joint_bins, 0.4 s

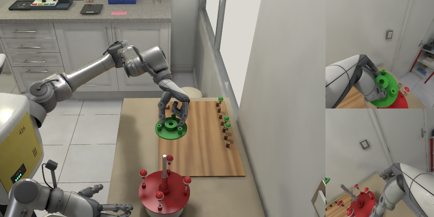R joints 56 65 -20 143 -127 87 -50, 509 -121 258, 43 73 -53, 85 -52 -2, 104, tips 9 -10 133, 25 112 135, 7 113 135, -11 113 131. L joints 77 72 -45 118 89 -61 76, 632 140 336, -6 -61 -79, -100 10 0, 22, tips 14 -23 134, 17 -75 135, 7 -48 68, -11 -47 60. Torso joints 652. Base. Camera 752 -586 986, -16 76 -62, 98 20 0

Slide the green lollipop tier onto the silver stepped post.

129 128 128 128 128 129 128 255 128 128 128 128 128 128 128 128 128 128 128 128 141 98 116 129 108 125 151 19 128 127 128 128 128 128 128 128 128 128 128 128 128 128 128 128
